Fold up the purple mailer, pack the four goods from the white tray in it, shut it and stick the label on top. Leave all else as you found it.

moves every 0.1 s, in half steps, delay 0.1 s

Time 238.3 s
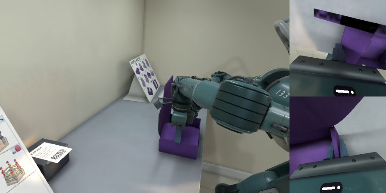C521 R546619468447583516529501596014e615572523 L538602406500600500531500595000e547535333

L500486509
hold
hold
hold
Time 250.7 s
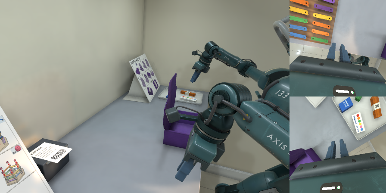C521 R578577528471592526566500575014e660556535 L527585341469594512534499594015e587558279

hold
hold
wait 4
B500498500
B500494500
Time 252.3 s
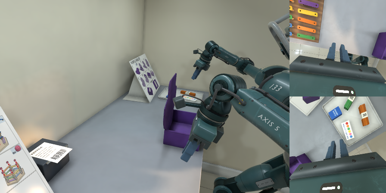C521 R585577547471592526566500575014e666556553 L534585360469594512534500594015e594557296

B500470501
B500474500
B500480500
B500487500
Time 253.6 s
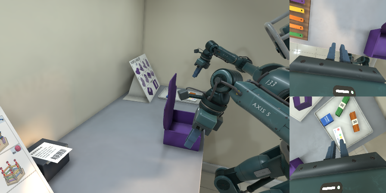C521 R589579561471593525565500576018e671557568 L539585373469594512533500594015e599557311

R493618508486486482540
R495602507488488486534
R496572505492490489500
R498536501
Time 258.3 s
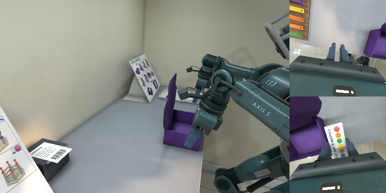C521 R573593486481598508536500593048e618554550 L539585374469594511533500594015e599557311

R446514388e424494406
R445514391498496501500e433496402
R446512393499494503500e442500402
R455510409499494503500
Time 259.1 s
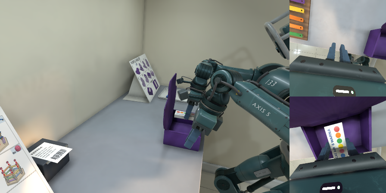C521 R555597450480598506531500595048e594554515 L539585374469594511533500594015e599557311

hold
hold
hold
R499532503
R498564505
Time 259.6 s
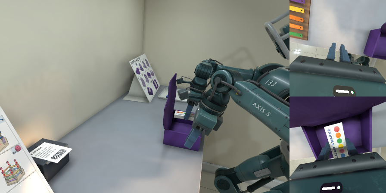C521 R555598450480598506530500595048e594554515 L539585374469594512533500594015e599557311

R497588506
R494588505
R495570503
R495544503
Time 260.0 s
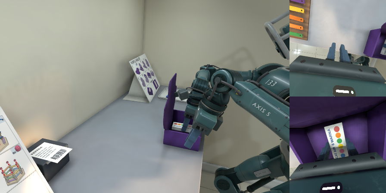C521 R554616451481598507530499595048e595562517 L539585374469594512533500594015e599557311

R498520501
R500506500
hold
hold
R500500500500500500517
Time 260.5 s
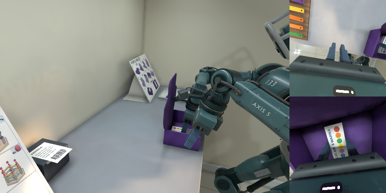C521 R554619452480598507530500595048e595565517 L539585374469594512533500594015e599557311

hold
R500500500
hold
hold
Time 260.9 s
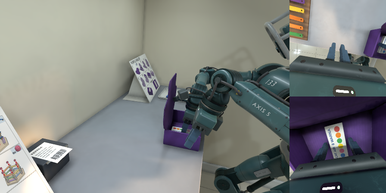C521 R554619452480598507530500595065e595565517 L539585374469594512533500594015e599557311

hold
R504482498
R510454497
R515422499
R522402502500502500500
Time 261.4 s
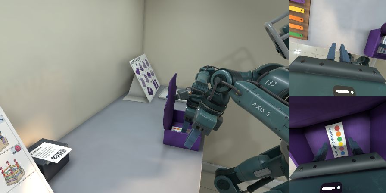C521 R555615451480598507530500595065e595563517 L539585374469594511533500594015e599557311

R531408525498508496500
R539436558496518493500
R545464591494528492500
R550480609494534489500e558484598
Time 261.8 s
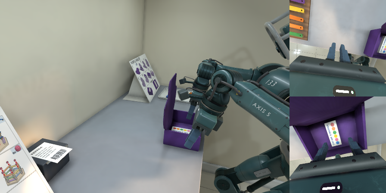C521 R561597457483598506536501593065e597554523 L539585374469594512533499594015e599557311

R553486619494536488500e571486601
R554488621494536488500e580494598
R554488621494536488500e589502593
R554488621494538488500
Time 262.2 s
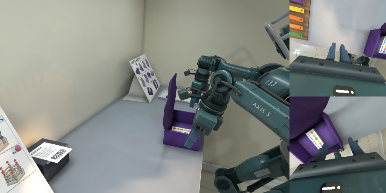C521 R572594480491599504558502582065e611552543 L539585374469594512533499594015e599557311

R543488622494542489500
R525490625495548491500
R500494626496556493500
R474498624498564496500
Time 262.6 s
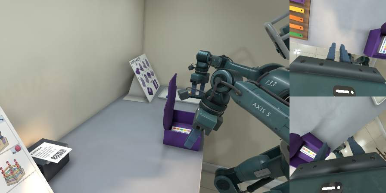C521 R580591506498600501580501561065e631553559 L539585374469594512533499594015e599558311

R457500622499570498500
R450500621502570499500
R448500622502570499500
R446502621503570501500
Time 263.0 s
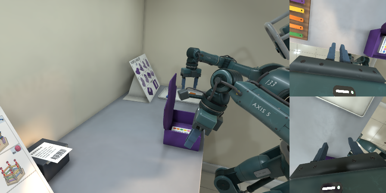C521 R573590531500600499599500516065e639554562 L539585374469594512533500594015e599558311

R447508618503568501500
R448518617503564501500e468494487
R453538608503550501500
R457564595503528501500
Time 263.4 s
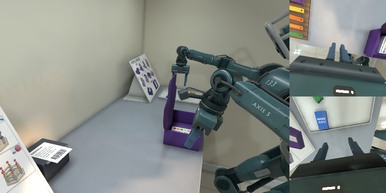C521 R562592556500600499595499468065e635554561 L539585374469594512533500594015e599557311

R468574573503512501500
R477562551503504501500
R485538528
hold
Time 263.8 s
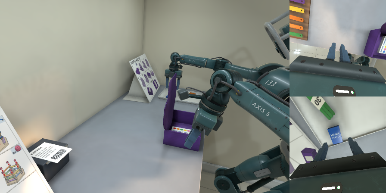C521 R555605573500600499589499455065e628558557 L539585374469594511533500594015e599557311

hold
R500500500
hold
R499518498
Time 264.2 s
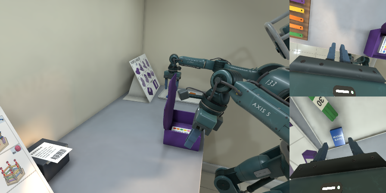C521 R555606573500600500589500455065e628559557 L539585374469594512533500594015e599557311

R500546496
R501566497
R502564499
R502544499
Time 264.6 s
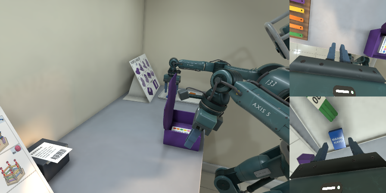C521 R555616573500600500589500455065e628563557 L539585374469594511533500594015e599557311

R500520500
hold
hold
hold
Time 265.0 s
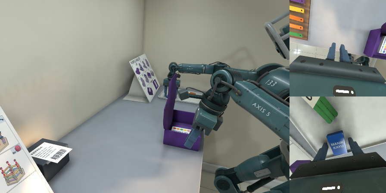C521 R555620573500600500589500455065e628564557 L539585374469594512533500594015e599557311

R499500498500500500471
hold
R500500500
hold
hold
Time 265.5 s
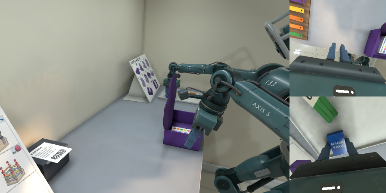C521 R555620573500600500589500455045e628565557 L539585374469594512533500594015e599557311

hold
R500484500
R500454500500500500492
R501422497
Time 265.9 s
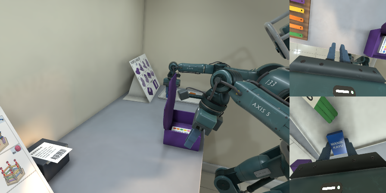C521 R555618573500600500589500455044e628564557 L539585374469594511533500594015e599557311

R502398495500498500500
R510400477500488500500
R521422446499474498500
R534452419499460498500
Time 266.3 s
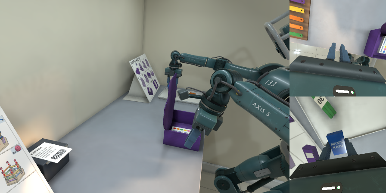C521 R556598569500600500592501461043e629557558 L539585374469594512533500594015e599557311

R544476398499450498500
R549488386497444499500
R552494383497442499500
R552494383499442498500e517496507
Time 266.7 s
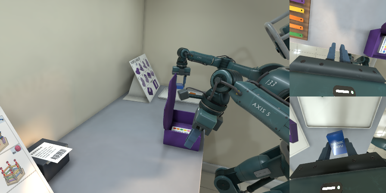C521 R567593545500600501600500501043e638555562 L539585374469594512533500594015e599557311

R552494383499444498500e508490503
R549492382497444499500
R549494382497442499500
R539496380497442499500
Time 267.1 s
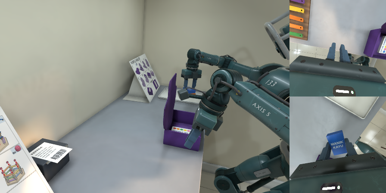C521 R577591521500600501591500541043e638554562 L539585374469594511533500594015e599557311

R524500377499446498500
R501506376499450498500
R474510381497458499500
R455514384497462499500
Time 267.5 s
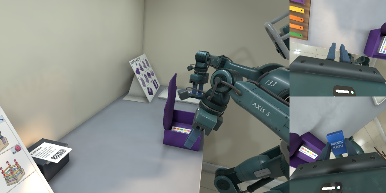C521 R579592499500600501573499568043e628553557 L539585374469594511533500594015e599557311

R445516386498464501500e407496418
R445516386498466501500e415496411
R443514387498466501500e424498406
R444516389498466501500
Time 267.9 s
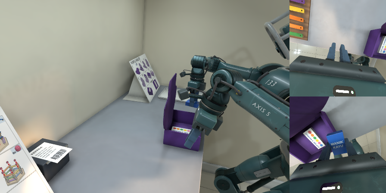C521 R567595472501600500550499586043e604553535 L539585374469594511533500594015e599557311

R446514393499468503500
R455512409499472503500
R466510434499480503500
R478506462498488501500
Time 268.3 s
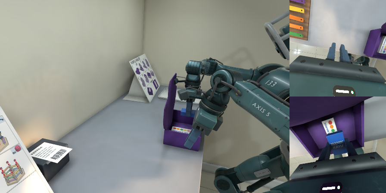C521 R557598453500600500532500595043e595553517 L539585374469594511533500594015e599558311

R490502485
hold
hold
hold
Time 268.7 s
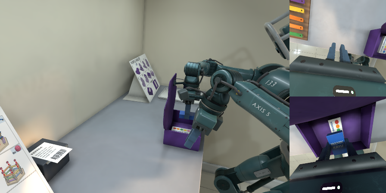C521 R556598451500600500530500595043e594553515 L539585374469594511533500594015e599558311

R500500500
R498514501
R494540501
R490562503
R490572503500502500500
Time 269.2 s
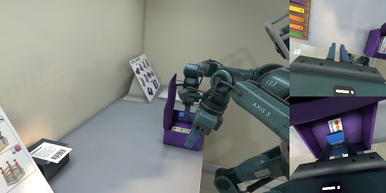C521 R555603451500600500530500595043e594557515 L539585374469594512533500594015e599558311

R492564502
R494546501
R496526502
R498512501
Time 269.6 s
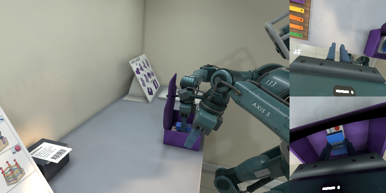C521 R554615451500600500531500595043e594562515 L539585374469594511533500594015e599558311

hold
hold
hold
R500498500500500500514
R500498500500500500512
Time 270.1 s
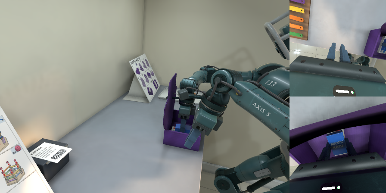C521 R554616451500600500531500595043e594563515 L539585374469594512533500594015e599558311

hold
hold
R500484500
R500454500
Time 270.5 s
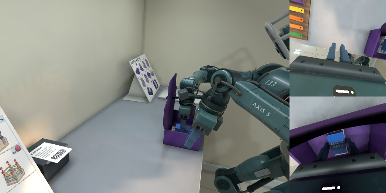C521 R554616452500600500531500595055e594562515 L539585374469594512533500594015e599558311

R503426505
R508410516501500502500
R521422541502502504500
R540450572504504507500
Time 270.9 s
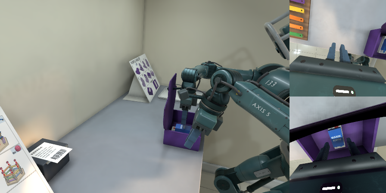C521 R554602453500600500531500595055e595556516 L539585374469594512533500594015e599558311

R553474597505506509500
R559484609506506511500
R561488613504506512500
R564488613503506510500
